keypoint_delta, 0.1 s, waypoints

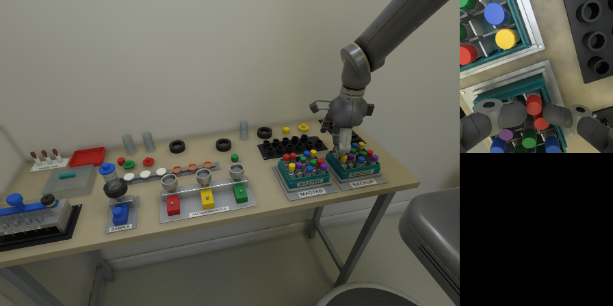R 317 489 625, 2 100 1, 19 -1 98, 16, tips 0 -22 158, 30 100 173, 0 17 160, -30 101 174. Base. Camera 554, -2 62 78, 100 4 0

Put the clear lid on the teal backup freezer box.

R500500500499500496501500505t500499500i500513492m500502500r500513492
